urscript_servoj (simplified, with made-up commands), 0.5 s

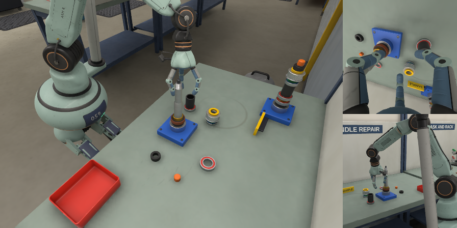R joints -23 13 104 -27 53 -24, 449 112 140, 16 -25 -96, 47 87 -15, 74, tips 0 -45 147, 39 22 146, -39 23 147. Torso joints 162. Base. Camera 708 -458 597, -35 64 -68, 88 48 0
servoj([-0.4020, 0.2219, 1.8142, -0.4659, 0.9285, -0.4136])
rq_move(122)
set_thumb([0.000, -0.045, 0.147])
set_index([0.039, 0.022, 0.146])
set_middle([-0.039, 0.023, 0.147])
set_torso([0.162])
set_base([0.000, 0.000, 0.0000])

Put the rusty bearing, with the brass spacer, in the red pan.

servoj([-0.3465, 0.2725, 1.9629, -0.8578, 0.7958, -0.1135])
set_index([0.039, 0.023, 0.146])
